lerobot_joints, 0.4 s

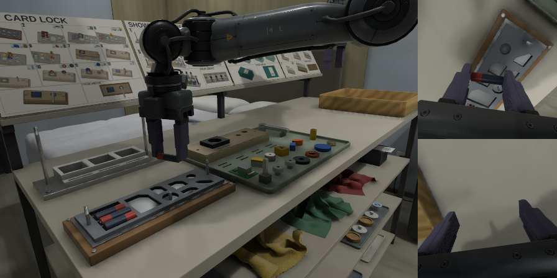R joints 76 60 -99 102 -71 -11 131, 428 -346 222, 0 0 -100, 0 100 0, 94. L joints 7 4 28 83 38 -91 44, 390 486 90, 0 0 -100, -94 -34 0, 49. Torso joints 615. Base. Camera -42 778 271, 70 -65 -29, -69 -73 -3
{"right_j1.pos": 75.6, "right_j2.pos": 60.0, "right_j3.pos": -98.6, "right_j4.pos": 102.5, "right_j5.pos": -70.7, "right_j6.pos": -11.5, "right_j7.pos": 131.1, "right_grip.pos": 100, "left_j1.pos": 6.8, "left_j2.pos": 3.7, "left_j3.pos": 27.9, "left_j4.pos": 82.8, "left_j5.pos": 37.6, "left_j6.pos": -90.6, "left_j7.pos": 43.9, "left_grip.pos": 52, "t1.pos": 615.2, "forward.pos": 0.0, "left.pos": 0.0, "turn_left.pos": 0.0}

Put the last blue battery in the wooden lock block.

{"right_j1.pos": 75.6, "right_j2.pos": 59.9, "right_j3.pos": -98.7, "right_j4.pos": 102.5, "right_j5.pos": -70.8, "right_j6.pos": -11.5, "right_j7.pos": 131.1, "right_grip.pos": 100, "left_j1.pos": 15.4, "left_j2.pos": 8.3, "left_j3.pos": 35.2, "left_j4.pos": 70.9, "left_j5.pos": 48.8, "left_j6.pos": -87.1, "left_j7.pos": 59.2, "left_grip.pos": 42, "t1.pos": 615.2, "forward.pos": -0.1, "left.pos": 0.0, "turn_left.pos": 0.0}
